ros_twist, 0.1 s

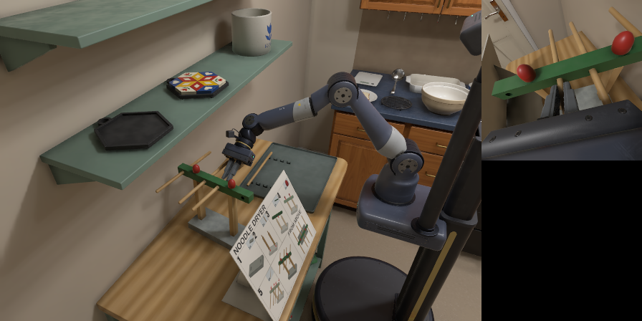R 623 342 1105, 12 80 -59, 99 -15 -1, 10. Base. Camera 142 1182 1865, 37 -73 -58, -90 -44 -2

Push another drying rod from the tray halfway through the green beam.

twist: {linear: {x: 0.000, y: 0.002, z: 0.007}, angular: {x: 0.00, y: 0.00, z: 0.00}}
gripper: {position: 0.022}
cmd_vel: {linear: {x: 0.000, y: 0.000}, angular: {z: 0.00}}
